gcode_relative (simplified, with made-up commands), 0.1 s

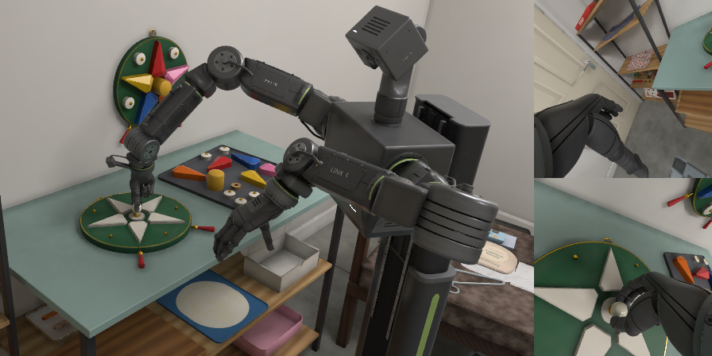R 548 -358 52, 4 34 -94, -11 -93 -34, 20, tips 12 23 104, 21 55 105, 5 55 105, -9 36 47, -18 35 43. L 408 179 258, 0 0 -100, -100 0 0, 81, tips 13 10 103, 18 -89 104, 3 -90 105, -11 -90 102, -24 -88 86. Base. Camera 684 1003 831, -31 -84 -44, -95 30 10

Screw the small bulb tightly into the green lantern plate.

T1 G91 G1 X0.5 Y-0.3 Z0.0 A-0.1 B0.0 C1.4 S21.5
T1 M100 (index) 0.1 1.4 0.2
